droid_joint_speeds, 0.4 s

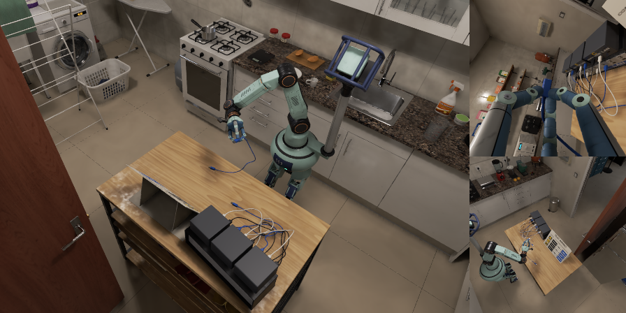R joints 43 12 117 92 92 55, 467 -91 403, 68 74 -3, -14 9 -99, 6, tips 0 -16 146, 7 5 145, -3 7 142. Torso joints 291. Base. Camera 1480 641 1574, -56 -41 -72, -64 77 6

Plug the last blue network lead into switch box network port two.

[-0.35, 0.10, 0.42, 0.26, -0.20, -0.53, 0.90, 0.000, 0.000, 0.000, 0.000, 0.000, 0.000, 0.000, 0.000, 0.000, 0.000, 0.000, 0.000, 0.000]
